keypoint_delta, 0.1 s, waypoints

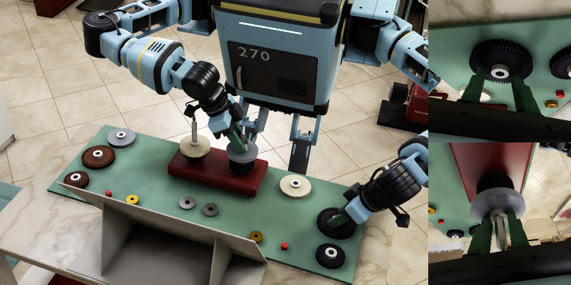R 70 825 965, 49 87 -8, 16 0 99, 24. L 300 920 805, -39 86 32, -65 -1 -76, 40. Camera 1819, 0 65 76, 100 0 0

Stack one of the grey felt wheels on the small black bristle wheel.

R500522501504500524496500476 L500502500499499501499498501
